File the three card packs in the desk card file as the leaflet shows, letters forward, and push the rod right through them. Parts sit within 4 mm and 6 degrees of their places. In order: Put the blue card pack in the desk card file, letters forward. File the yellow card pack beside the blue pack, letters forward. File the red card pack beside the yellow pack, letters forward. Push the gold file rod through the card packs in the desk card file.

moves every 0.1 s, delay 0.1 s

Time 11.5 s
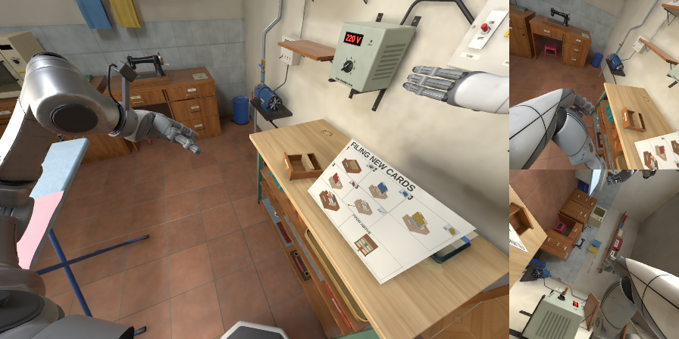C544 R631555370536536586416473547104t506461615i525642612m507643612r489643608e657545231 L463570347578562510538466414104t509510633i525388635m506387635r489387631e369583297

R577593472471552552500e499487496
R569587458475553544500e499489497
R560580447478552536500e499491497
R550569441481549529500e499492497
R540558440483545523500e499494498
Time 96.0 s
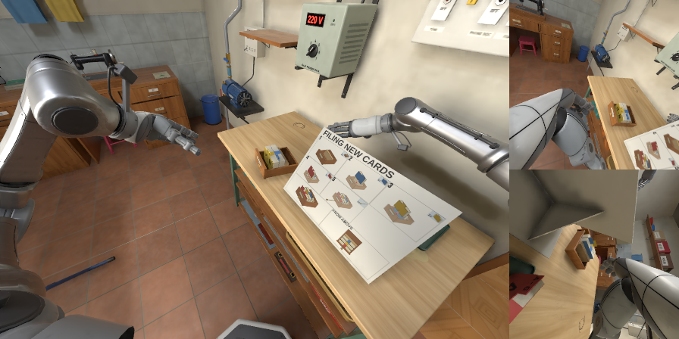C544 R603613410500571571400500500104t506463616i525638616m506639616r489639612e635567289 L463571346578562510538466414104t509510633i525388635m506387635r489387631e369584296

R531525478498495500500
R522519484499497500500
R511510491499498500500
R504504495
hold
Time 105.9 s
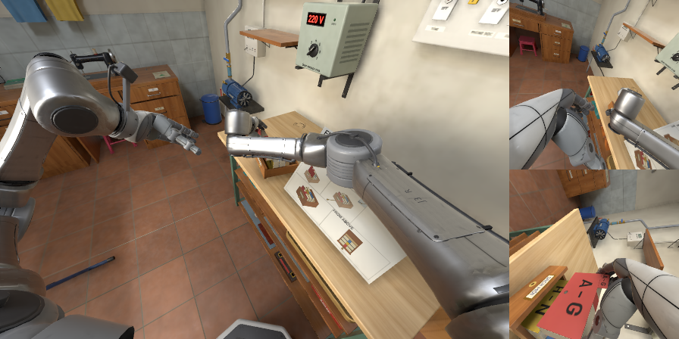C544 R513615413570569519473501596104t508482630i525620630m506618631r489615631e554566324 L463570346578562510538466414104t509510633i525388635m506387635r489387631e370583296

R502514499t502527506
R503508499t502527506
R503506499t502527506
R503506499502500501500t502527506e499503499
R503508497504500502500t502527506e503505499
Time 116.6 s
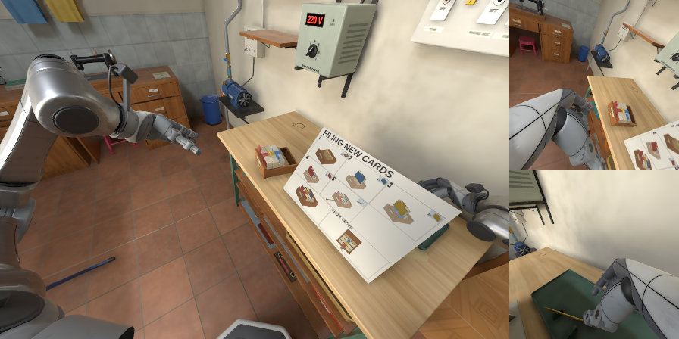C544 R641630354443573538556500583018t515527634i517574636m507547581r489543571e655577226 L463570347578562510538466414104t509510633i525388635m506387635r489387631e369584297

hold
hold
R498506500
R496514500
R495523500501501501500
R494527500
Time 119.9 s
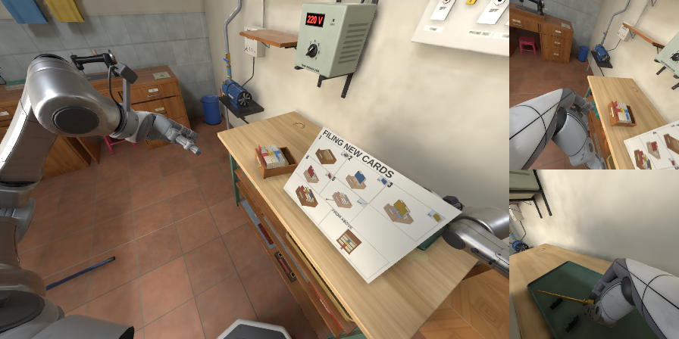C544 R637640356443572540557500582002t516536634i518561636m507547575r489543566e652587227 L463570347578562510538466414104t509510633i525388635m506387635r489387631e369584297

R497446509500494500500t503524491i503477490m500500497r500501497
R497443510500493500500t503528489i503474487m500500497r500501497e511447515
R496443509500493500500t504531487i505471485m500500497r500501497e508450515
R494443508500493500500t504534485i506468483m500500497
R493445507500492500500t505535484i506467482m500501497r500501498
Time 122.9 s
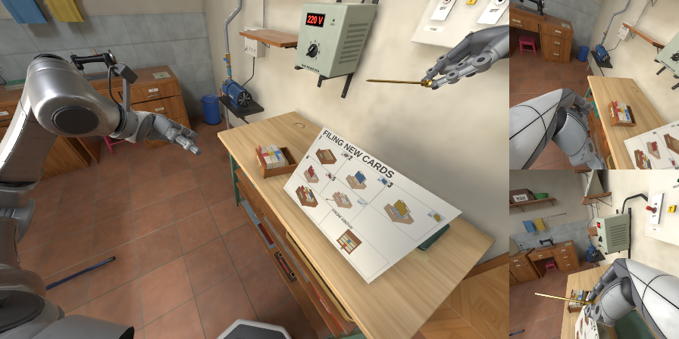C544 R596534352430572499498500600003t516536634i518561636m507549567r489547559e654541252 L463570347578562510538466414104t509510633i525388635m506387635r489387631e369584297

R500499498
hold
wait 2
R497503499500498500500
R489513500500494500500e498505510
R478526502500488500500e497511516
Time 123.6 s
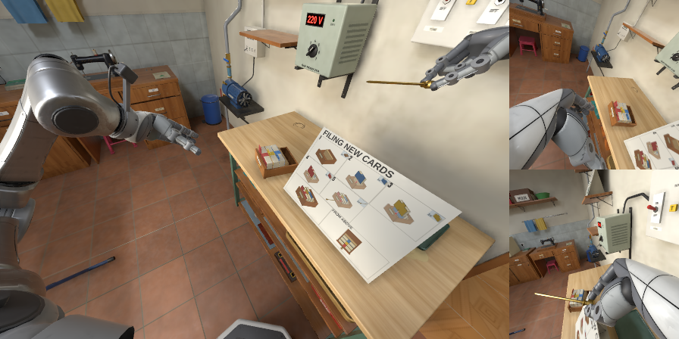C544 R594537352431572496494500600003t516536634i518561636m507549567r489547559e654542253 L463570347578562510538466414104t509510633i525388635m506387635r489387631e369583297

R466538503500481500500e495517523
R455549501500475499500e491519533
R444559496500468499500t504521493i503480492m500499501r500500501e487520541
R435565490501462499500t504524491i503477490e481522548
R428568481501457500500t504527489i503473487e474520554
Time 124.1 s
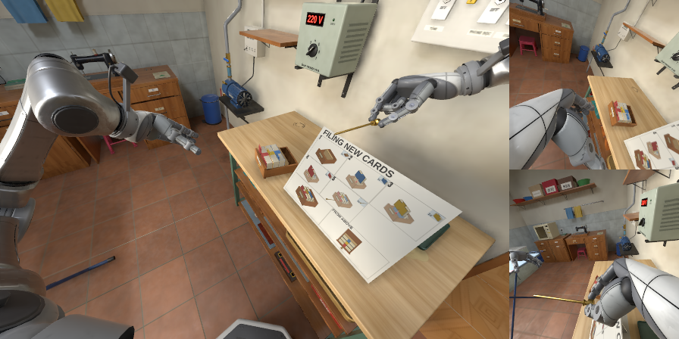C544 R570564350442573464448500585002t516537634i521561636m507549568r489547560e648552269 L463571347578562510538466414104t509510633i525388635m506387635r489387631e369584296

R425573469501451499500t505530487i502470484e466521559
R427571460501447499500t506533485i505467482e458514562
R434567451502446499500t506534484i506466481e450506562
R445562446502447500500t506534484i507466482e448501556
R459554444502449500500t506534484e446495550
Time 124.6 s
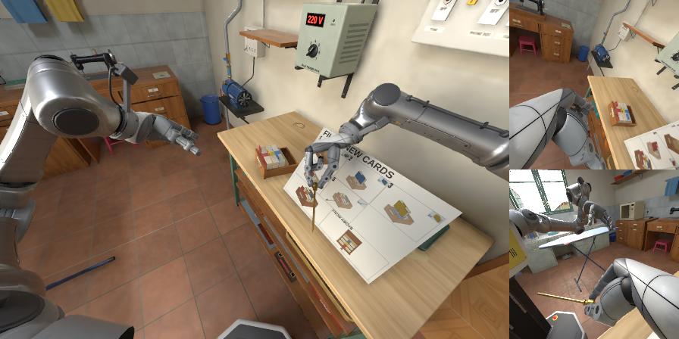C544 R538600327493574433400500509001t516537634i517561636m507548568r489547560e627558299 L463571346578562510538466414104t509510633i525388635m506387635r489387631e369584296

R473548445502452500500e447489543
R484541449502456500500e450485536
R493535455501461500500e452484530
R501527462501468500500e459483523
R505520470501474501500e467484516
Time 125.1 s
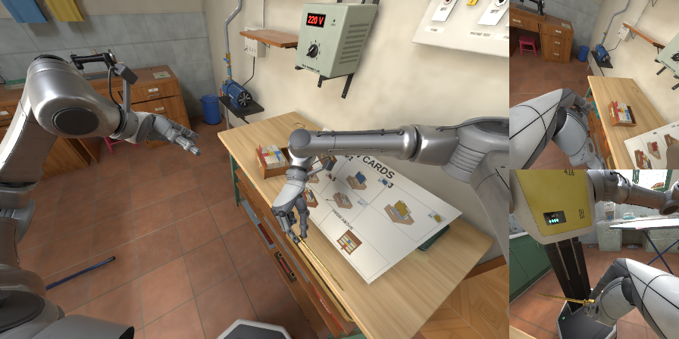C544 R532621303540575447421500439001t516537634i517561636m507548568r489547560e603551316 L463571346578562510538466414104t509510633i525388635m506387635r489387631e369584296

R507514478501481501500e475487511
R506508485501487500500e482489507
R504504492e490496504
Rt505531486i506468483e497498501
Rt505528488i506471486
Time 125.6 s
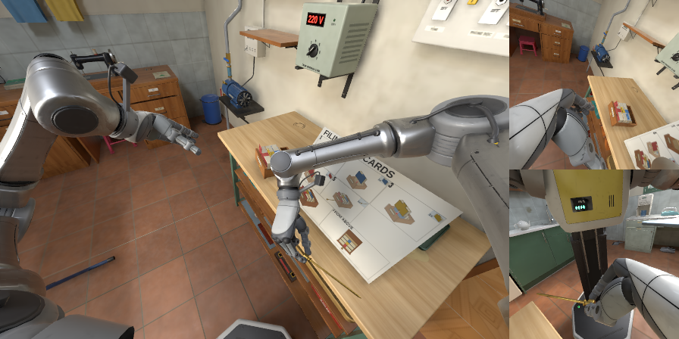C544 R535625297549576457434500425001t516537634i517561636m507548568r489547560e596546319 L463570346578562510538466414104t509510633i525388635m506387635r489387631e370584296

Rt504520493i504478491m500501499r500500499
Rt503515495i502483493
Rt504516495
hold
hold
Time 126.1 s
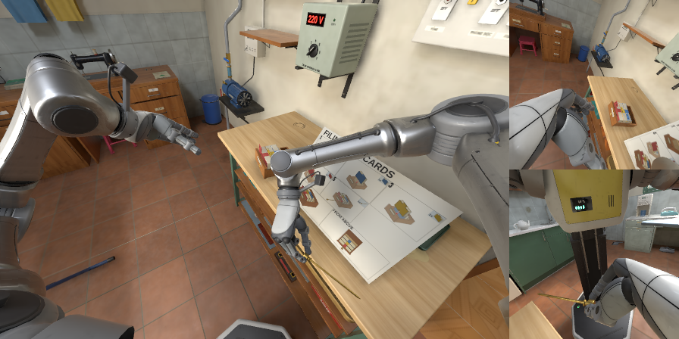C544 R535625298549576457434500425003t516536634i517561636m507549567r489547559e596545319 L463570346578562510538466414104t509510633i525388635m506387635r489387631e369583297

R501500499
hold
R501500498500499500500
R501499498
R501499499
B504502504
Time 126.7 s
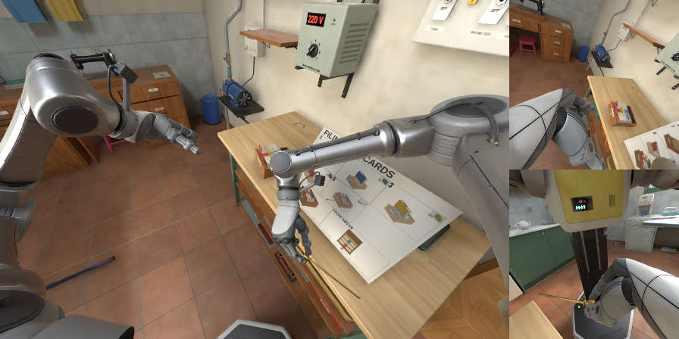C544 R535625297549576457435500424003t516536634i517561636m507549567r489547559e595546319 L463570346578562510538466414104t509510633i525388635m506387635r489387631e369583297

B511506512
B521511522
B529517532
B537522541
B543525547
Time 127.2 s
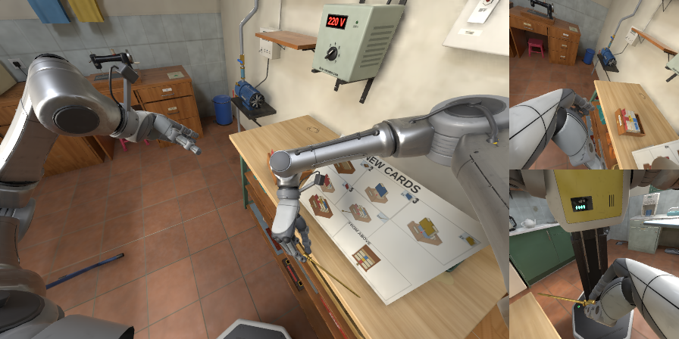C544 R534626298549576457435500424003t516536634i517561636m507549567r489547559e595546320 L463570347578562510539466414104t509510633i525388635m506387635r489387631e369584297

B548528553
B551531558
B554533561
B555534562
B555534561
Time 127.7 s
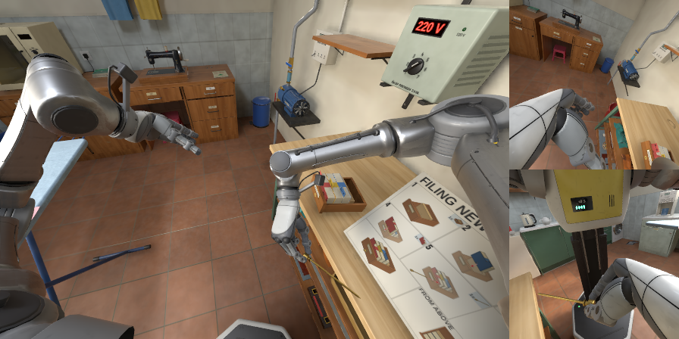C544 R534625298549576457435500424003t516536634i517561636m507549567r489547559e595546319 L463570346578562510538466414104t509510633i525388635m506387635r489387631e369583296

B553532558
B549529554
B543526549
B537522542
B530517533
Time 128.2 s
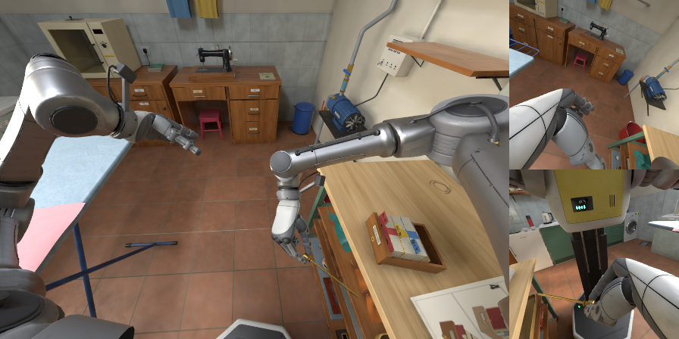C544 R535625297550576457435500424003t516536634i517561636m507549567r489547559e596545318 L463570346578562510538466414104t509510633i525388635m506387635r489387631e370583296

B522512524
B513507515
hold
hold
hold
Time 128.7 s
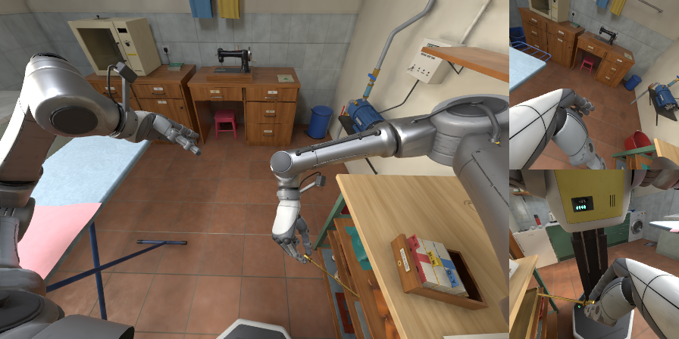C544 R535625297549576457435500424003t516536634i517561636m507549567r489547559e596545319 L463570346578562510538466414104t509510633i525388635m506387635r489387631e370583296

hold
hold
hold
hold
hold
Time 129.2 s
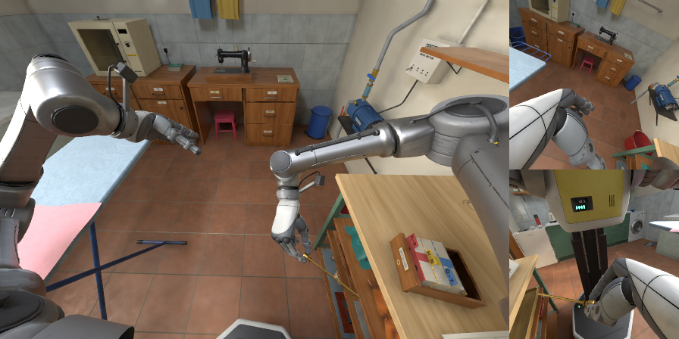C544 R535625297549576457435500424003t516536634i517561636m507549567r489547559e596546319 L463570346578562510538466414104t509510633i525388635m506387635r489387631e370583296

R508501502500496500500
R517504506500492499500
R527508511500488499500
R534511514499485499500t504521493i504480492m500499501r500500501
R538514516499483498500t504524491i504477490e501506499
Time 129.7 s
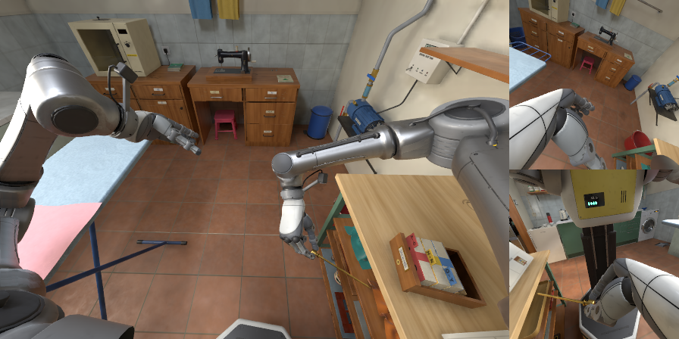C544 R545629302556575465447500415003t516536634i517561636m507549567r489547560e597548319 L463570346578562510538466414104t509510633i525388635m506387635r489387631e370583297

R539517516500482498500t505528489i505474488e498506501
R540521516501483498500t505530487i503470485e502510500
R539525515500486498500t506533485i503467482e505514499
R535524511500490499500t506535484i506466482e506515497
R529524506501493499500t506534484e506514497 L501499499
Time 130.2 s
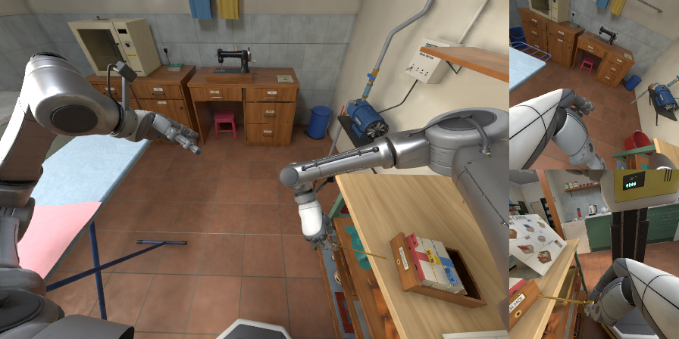C544 R564640311565574479470500405001t516538634i518561636m507548568r489547560e599553318 L463570346578562510538466414104t509510633i525388635m506387635r489387631e369583296

R522520500t506533485e506511497
R516517497501498500500
R512509497
R508505497500499500500t503528486
R504502498t499496502i499506502m499499512r500496511
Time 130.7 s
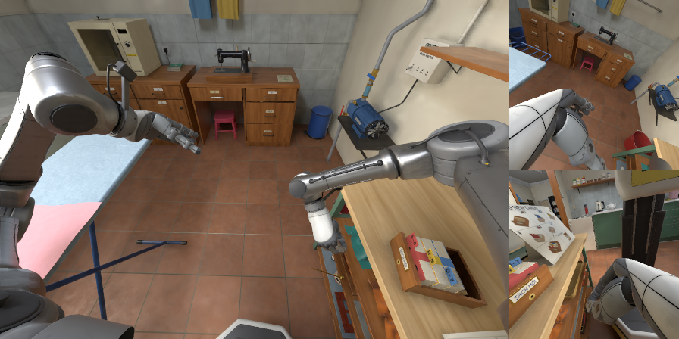C544 R572647311566573483474501404000t518544632i519553633m507548568r489547560e602556316 L463570346578562510538466414104t509510633i525388635m506387635r489387631e369583297

Rt500500502i500503502
R501499499
Rt501504501i500499501
Rt500507498i500495498
Rt502520492i503481492m501500498r500501498
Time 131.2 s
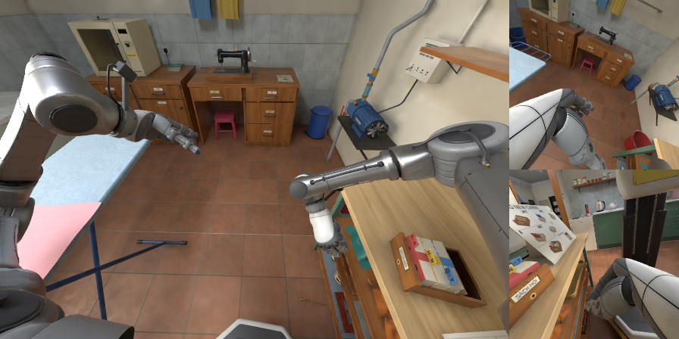C544 R573647311566573483474501403000t517544635i518557636m506547580r489543571e602557316 L463570346578562510538466414104t509510633i525388635m506387635r489387631e369583297

Rt503528487i505472486m501500496r500500497
Rt502519492i504481492
Rt502509497i502491497m500500497r500500497
Rt501502499i501498499m500500497r500500497
Rm500500497r500500497
Rt500502498i500498499m500500497r500501497 B501502506
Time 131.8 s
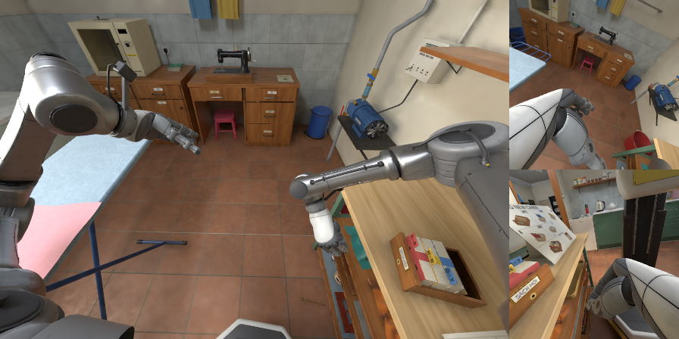C544 R573647311566573483474501404000t517544634i518556635m507547574r489543566e602557316 L463570346578562510538466414104t509510633i525388635m506387635r489387631e369583297

B503506519
Rr500501499 B504511535
Rm500500501r500501501 B506515550
Rr500500501 B507519562
B508521570
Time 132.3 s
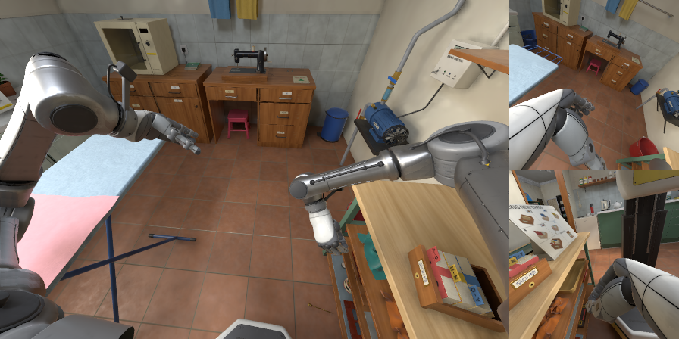C544 R572647311566573483474501404000t517543633i518557635m507547573r489545565e598557319 L463570346578562510539466414104t509510633i525388635m506387635r489387631e366583294

B509523573
Rt499495501i500503501m500500507r500499506 B509522573
Rt499498501i500500501 B508521568
Rt500500501 B507518560
B506515547
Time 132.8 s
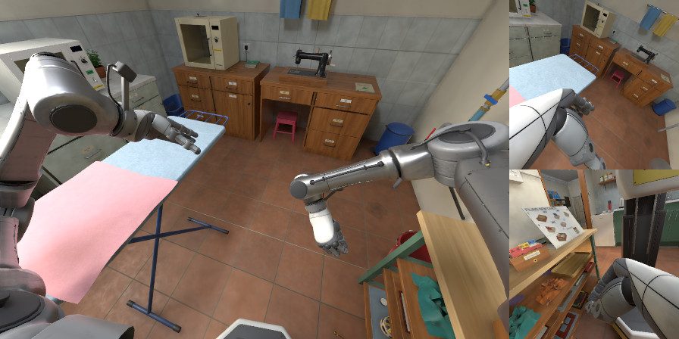C544 R573647311566573483474501404000t517541634i518558636m507547579r489544570e600556318 L463570346578562510538466414104t509510633i525388635m506387635r489387631e367583294

Rt500503500 B504510532
Rt501503499i501496499 B502505516
Rt503514494i503482493m500500498r500500498
Rt506526487i506470485m500500496r500500497
Rt505523489i505474487
